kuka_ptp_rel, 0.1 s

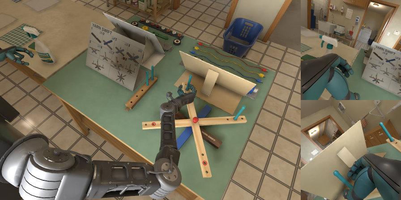R joints 39 49 -62 78 147 37 6, 723 -366 949, 87 42 -27, 44 -90 0, 33, tips 15 23 124, 23 70 126, 6 70 125, -10 40 66. L joints -28 30 45 120 77 -61 27, 416 461 1031, 38 -67 -64, -87 -49 0, 50, tips 15 -14 124, 24 -80 126, 7 -80 125, -10 -40 66. Torso joints 574. Base. Camera 61 -511 1751, 50 28 -82, 49 -87 0

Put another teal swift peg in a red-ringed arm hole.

R: PTP_REL {A1 -0.42, A2 -0.78, A3 -0.26, A4 2.00, A5 -0.04, A6 1.10, A7 -1.21}
R: GRIP(32.6)
L: PTP_REL {A1 -0.07, A2 -0.08, A3 0.00, A4 0.06, A5 -0.01, A6 0.01, A7 -0.02}
